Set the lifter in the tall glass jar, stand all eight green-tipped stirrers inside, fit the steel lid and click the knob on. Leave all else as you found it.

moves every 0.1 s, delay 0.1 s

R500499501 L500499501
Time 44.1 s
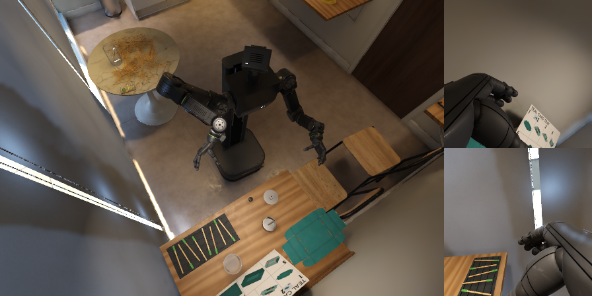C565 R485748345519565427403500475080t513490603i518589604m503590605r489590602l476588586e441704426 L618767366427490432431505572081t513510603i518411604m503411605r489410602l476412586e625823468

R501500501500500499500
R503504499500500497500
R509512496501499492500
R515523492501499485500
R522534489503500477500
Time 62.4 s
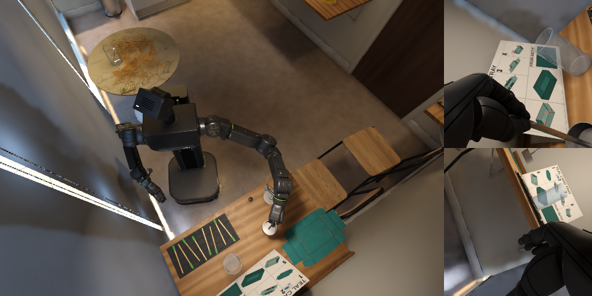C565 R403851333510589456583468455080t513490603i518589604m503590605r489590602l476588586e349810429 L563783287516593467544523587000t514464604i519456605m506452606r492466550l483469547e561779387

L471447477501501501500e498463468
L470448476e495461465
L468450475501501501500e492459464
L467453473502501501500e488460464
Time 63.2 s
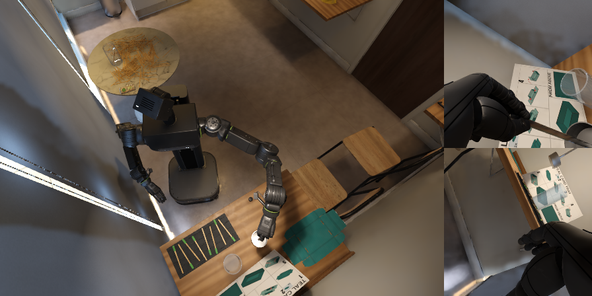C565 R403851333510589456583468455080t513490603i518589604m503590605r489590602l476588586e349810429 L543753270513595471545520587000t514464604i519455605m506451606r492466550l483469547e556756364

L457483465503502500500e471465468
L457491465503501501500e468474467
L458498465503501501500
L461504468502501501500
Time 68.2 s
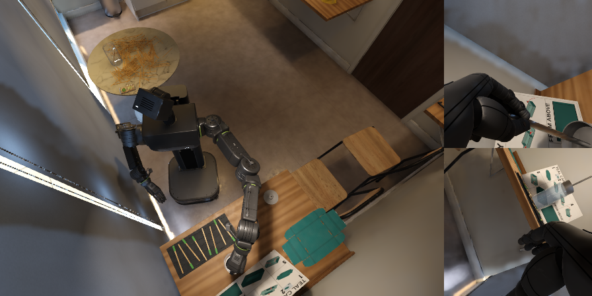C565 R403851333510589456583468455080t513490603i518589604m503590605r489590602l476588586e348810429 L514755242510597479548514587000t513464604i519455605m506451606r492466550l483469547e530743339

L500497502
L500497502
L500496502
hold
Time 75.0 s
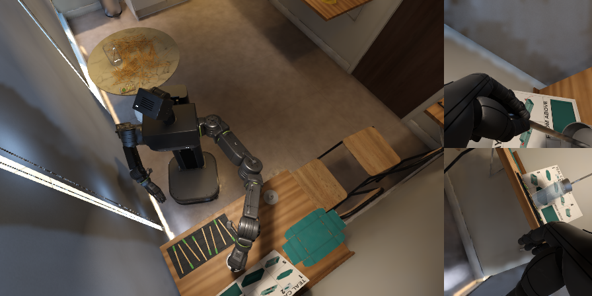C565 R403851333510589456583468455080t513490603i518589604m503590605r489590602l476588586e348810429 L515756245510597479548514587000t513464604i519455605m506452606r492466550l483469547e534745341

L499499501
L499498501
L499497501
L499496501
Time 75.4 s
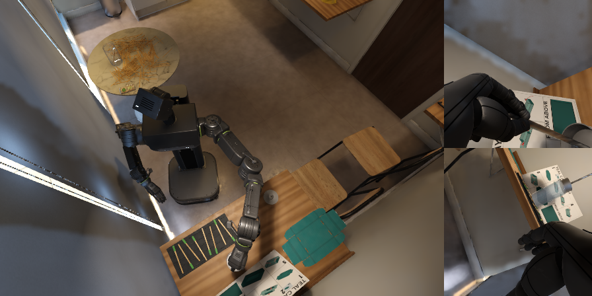C565 R403851333510589456583468455080t513490603i518589604m503590605r489590602l476588586e348810429 L515756245510597479548514587000t513464604i519455605m506452606r492466550l483469547e534745341

L500495501
L500494501
L500494502
L499495502
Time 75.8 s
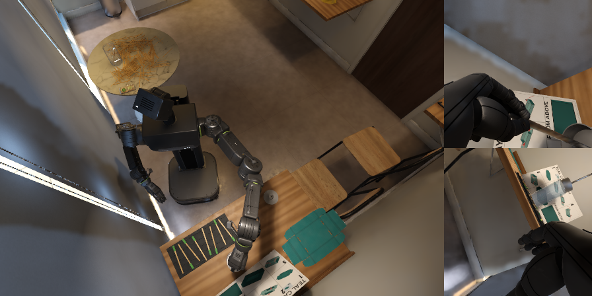C565 R403851333510589456583468455080t513490603i518589604m503590605r489590602l476588586e348810429 L515755245510597479548514587000t513464604i519454605m506451606r492466550l483469547e533745341

L499496502
hold
L500498501
hold
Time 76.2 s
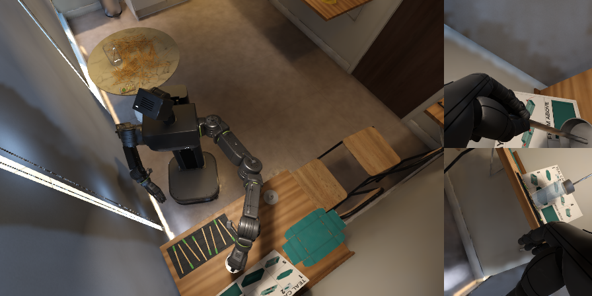C565 R403851333510589456583468455080t513490603i518589604m503590605r489590602l476588586e348810429 L515754245510597479548514587000t513464604i519454605m506451606r492466550l483469547e533744340

hold
hold
L501499502
L502499502
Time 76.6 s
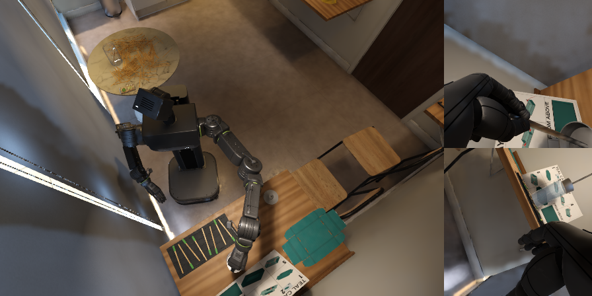C565 R403851333510589456583468455080t513490603i518589604m503590605r489590602l476588586e348810429 L515754245510597479548514587000t513464604i519454605m506451606r492466550l483469547e533744340

L503499502
L503500502
L503500503
L503500503
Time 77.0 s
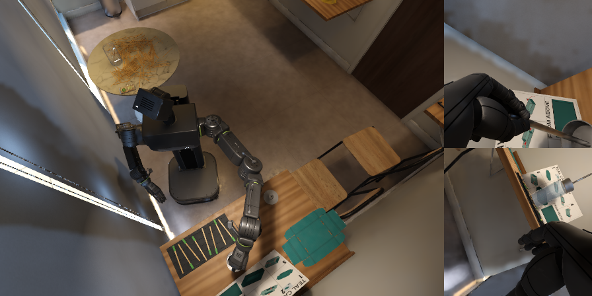C565 R403851333510589456583468455080t513490603i518589604m503590605r489590602l476588586e348810429 L516755245510597479548514587000t513464604i519454605m506451606r492466550l483469547e533744341

L503500503
hold
L501499502
hold
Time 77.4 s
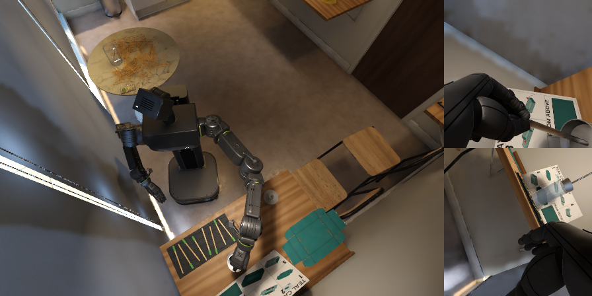C565 R403851333510589456583468455080t513490603i518589604m503590605r489590602l476588586e348810429 L517755245510597479548514587000t513464604i519454605m506451606r492466550l483469547e534744341

hold
L500499501
L500500502
L500500502
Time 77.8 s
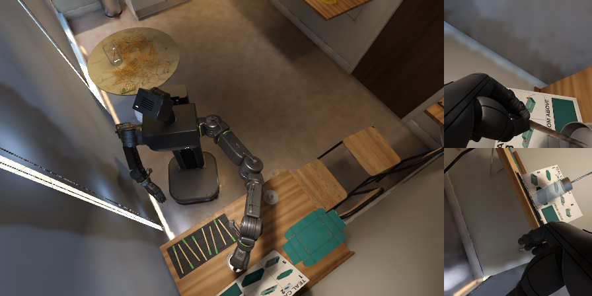C565 R403851333510589456583468455080t513490603i518589604m503590605r489590602l476588586e348810429 L517755245510597479548514586000t513464604i519454605m506451606r492466550l483469547e534745341

L500501502
L500501502
L500502502
L501502502
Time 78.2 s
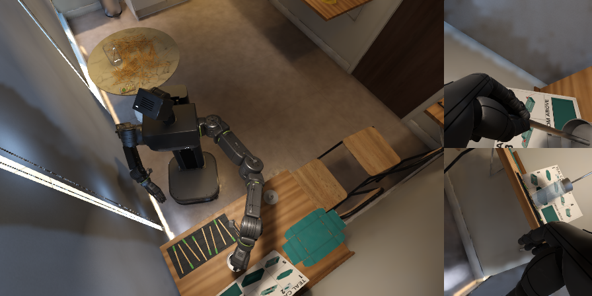C565 R403851333510589456583468455080t513490603i518589604m503590605r489590602l476588586e348810429 L518755245510597479548514587000t513464604i519454605m506451606r492466550l483469547e534745341

L501502502
L500503502
L500505501
L500499501
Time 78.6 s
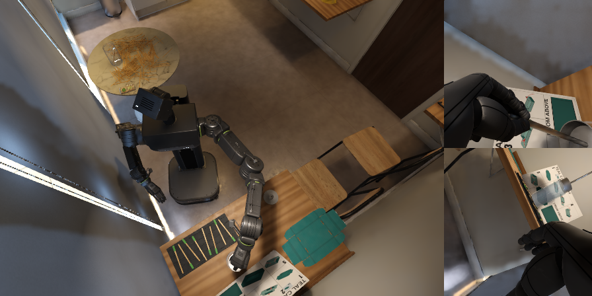C565 R403851333510589456583468455080t513490603i518589604m503590605r489590602l476588586e348810429 L518756246510597479548514586000t513464604i519455605m506452606r492466550l483469547e535745342

hold
hold
hold
hold
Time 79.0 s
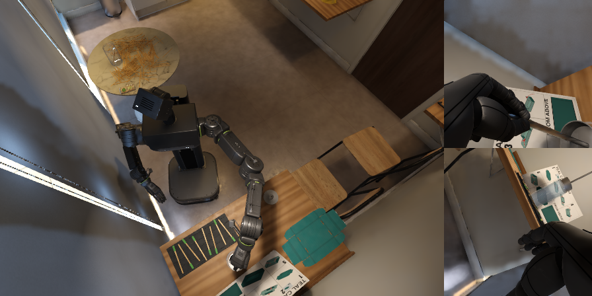C565 R403851333510589456583468455080t513490603i518589604m503590605r489590602l476588586e348810428 L518756246510597479548514586000t513464604i519455605m506452606r492466550l483469547e535745342

hold
hold
hold
L500499500
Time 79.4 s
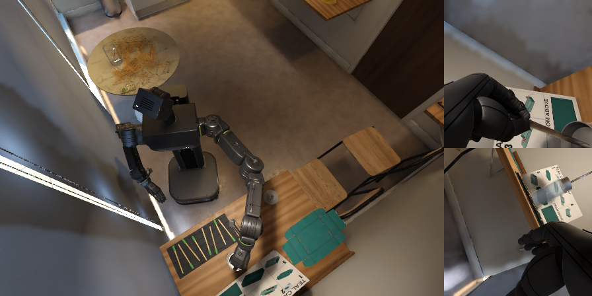C565 R403851333510589456583468455080t513490603i518589604m503590605r489590602l476588586e348810429 L518756246510597479548514586000t513464604i519455605m506452606r492466550l483469547e535745342

L500498500
L500497501
L500496501
hold
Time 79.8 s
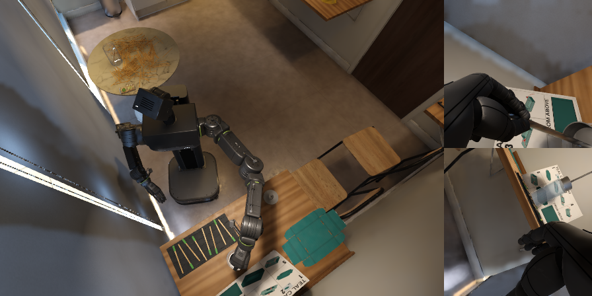C565 R403851333510589456583468455080t513490603i518589604m503590605r489590602l476588586e348810428 L518755246510597479548514587000t513464604i519455605m506451606r492466550l483469547e535745341

L499495502
L499495502
L499495502
hold
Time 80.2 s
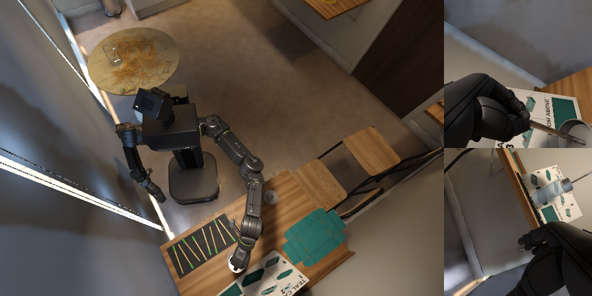C565 R403851333510589456583468455080t513490603i518589604m503590605r489590602l476588586e348810429 L518754246510597479548514587000t513464604i519454605m506451606r492466550l483469547e534744341

hold
L500498501
hold
hold
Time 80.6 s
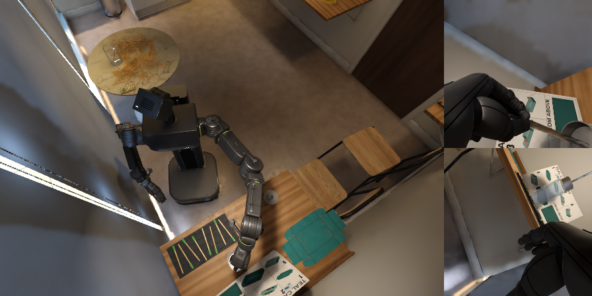C565 R403851333510589456583468455080t513490603i518589604m503590605r489590602l476588586e348810429 L518754246510597479548514587000t513464604i519454605m506451606r492466550l483469547e534744341

hold
L499499503
L499500504
L498501505
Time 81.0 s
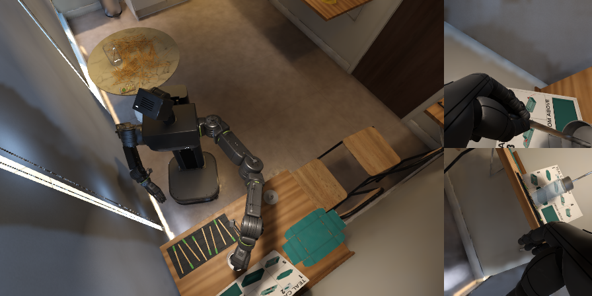C565 R403851333510589456583468455080t513490603i518589604m503590605r489590602l476588586e348810429 L518754246510597479548514586000t513464604i519454605m506451606r492466550l483469547e534744341

L498501505
L499501506
L499501506
L499500506
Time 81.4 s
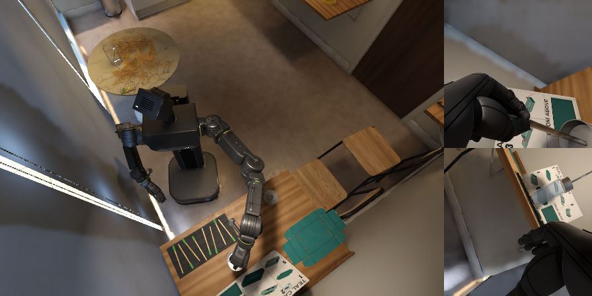C565 R403851333510589456583468455080t513490603i518589604m503590605r489590602l476588586e348810429 L518754247510597479548514587000t513464604i519454605m506451606r492466550l483469547e536745342

L498500505
L499500504
L499500503
hold
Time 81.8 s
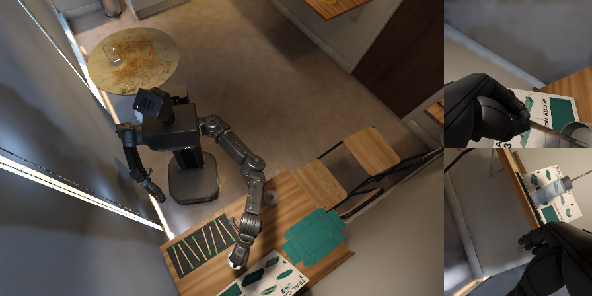C565 R403851333510589456583468455080t513490603i518589604m503590605r489590602l476588586e348810429 L517755248510597479548514587000t513464604i519454605m506451606r492466550l483469547e537746343

hold
hold
hold
L500498502
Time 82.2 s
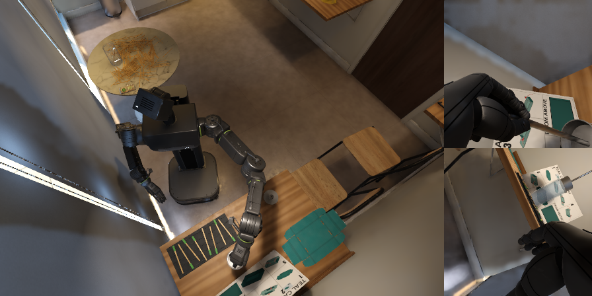C565 R403851333510589456583468455080t513490603i518589604m503590605r489590602l476588586e348810429 L517755248510597479548514587000t513464604i519454605m506451606r492466550l483469547e537746343

L500498503
hold
L500499503
L500501502
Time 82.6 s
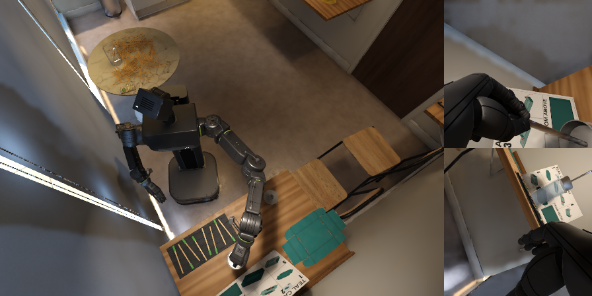C565 R403851333510589456583468455080t513490603i518589604m503590605r489590602l476588586e348810429 L517755249510597479548514587000t513464604i519454605m506451606r492466550l483469547e537746343

L499502502
L499503502
L499504503
L499505503
